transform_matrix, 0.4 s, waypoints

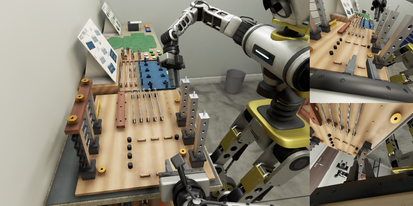R 369 -124 1010, -1 71 -71, -78 -45 -44, 18. L 439 226 955, 0 -92 -38, -100 0 0, 30. Base. Camera 538 584 1419, -10 -82 -57, -99 12 -1
right matrix: 0.624 -0.781 -0.007 0.369 -0.549 -0.445 0.707 -0.124 -0.555 -0.438 -0.707 1.010; gripper: 0.018
left matrix: 0.000 -1.000 -0.004 0.439 -0.382 0.004 -0.924 0.226 0.924 0.001 -0.382 0.955; gripper: 0.030
base: 0.000 0.000 0.000

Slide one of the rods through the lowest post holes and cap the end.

right matrix: 0.905 -0.426 -0.009 0.379 -0.296 -0.643 0.706 -0.158 -0.307 -0.636 -0.708 0.995
left matrix: -0.001 -1.000 0.004 0.493 -0.747 -0.002 -0.665 0.213 0.665 -0.004 -0.747 0.939
